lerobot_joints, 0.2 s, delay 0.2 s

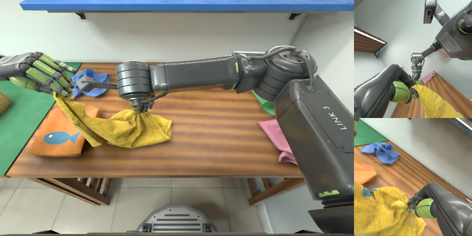R joints 93 2 -90 101 -124 86 -82, 435 134 110, -1 13 -99, 100 9 0, 0, tips 16 43 125, 22 55 127, 2 48 124, -12 47 122, -28 49 109. L joints 38 62 -13 88 148 -94 -64, 385 287 229, -7 -70 -71, 6 71 -71, 0, tips 15 -39 125, 22 -52 126, 6 -48 125, -12 -47 122, -28 -87 110. Torso joints 306. Base. Head 0 52. Camera 98 3 488, 62 0 -78, 0 -100 0
{"right_j1.pos": 93.2, "right_j2.pos": 2.2, "right_j3.pos": -89.7, "right_j4.pos": 100.8, "right_j5.pos": -124.3, "right_j6.pos": 85.7, "right_j7.pos": -82.4, "right_grip.pos": 0, "right_thumb_x.pos": 15.5, "right_thumb_y.pos": 42.9, "right_thumb_z.pos": 125.2, "right_index_x.pos": 21.8, "right_index_y.pos": 54.7, "right_index_z.pos": 126.8, "right_middle_x.pos": 2.2, "right_middle_y.pos": 47.6, "right_middle_z.pos": 124.0, "right_ring_x.pos": -12.2, "right_ring_y.pos": 47.0, "right_ring_z.pos": 121.7, "right_little_x.pos": -27.9, "right_little_y.pos": 48.8, "right_little_z.pos": 108.8, "left_j1.pos": 38.1, "left_j2.pos": 62.1, "left_j3.pos": -13.0, "left_j4.pos": 88.0, "left_j5.pos": 147.6, "left_j6.pos": -94.0, "left_j7.pos": -64.3, "left_grip.pos": 0, "left_thumb_x.pos": 15.4, "left_thumb_y.pos": -39.3, "left_thumb_z.pos": 124.6, "left_index_x.pos": 21.7, "left_index_y.pos": -52.2, "left_index_z.pos": 126.2, "left_middle_x.pos": 5.6, "left_middle_y.pos": -47.9, "left_middle_z.pos": 124.8, "left_ring_x.pos": -12.3, "left_ring_y.pos": -46.8, "left_ring_z.pos": 121.9, "left_little_x.pos": -28.0, "left_little_y.pos": -86.6, "left_little_z.pos": 110.0, "t1.pos": 306.0, "forward.pos": 0.0, "left.pos": 0.0, "turn_left.pos": 0.0, "pan.pos": -0.1, "tilt.pos": 51.5}

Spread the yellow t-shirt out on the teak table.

{"right_j1.pos": 94.5, "right_j2.pos": 6.7, "right_j3.pos": -88.7, "right_j4.pos": 107.3, "right_j5.pos": -124.8, "right_j6.pos": 86.9, "right_j7.pos": -80.3, "right_grip.pos": 0, "right_thumb_x.pos": 21.3, "right_thumb_y.pos": 86.1, "right_thumb_z.pos": 99.9, "right_index_x.pos": 18.7, "right_index_y.pos": 27.2, "right_index_z.pos": 113.5, "right_middle_x.pos": 4.8, "right_middle_y.pos": 39.0, "right_middle_z.pos": 119.0, "right_ring_x.pos": -12.2, "right_ring_y.pos": 47.9, "right_ring_z.pos": 121.7, "right_little_x.pos": -27.7, "right_little_y.pos": 48.6, "right_little_z.pos": 108.7, "left_j1.pos": 38.5, "left_j2.pos": 63.1, "left_j3.pos": -11.8, "left_j4.pos": 90.4, "left_j5.pos": 147.9, "left_j6.pos": -91.1, "left_j7.pos": -62.0, "left_grip.pos": 0, "left_thumb_x.pos": 21.0, "left_thumb_y.pos": -80.5, "left_thumb_z.pos": 99.8, "left_index_x.pos": 18.2, "left_index_y.pos": -24.6, "left_index_z.pos": 112.0, "left_middle_x.pos": 5.6, "left_middle_y.pos": -37.3, "left_middle_z.pos": 118.5, "left_ring_x.pos": -12.4, "left_ring_y.pos": -47.0, "left_ring_z.pos": 122.0, "left_little_x.pos": -27.9, "left_little_y.pos": -88.5, "left_little_z.pos": 109.0, "t1.pos": 306.0, "forward.pos": 0.0, "left.pos": 0.1, "turn_left.pos": 0.0, "pan.pos": 0.1, "tilt.pos": 51.5}
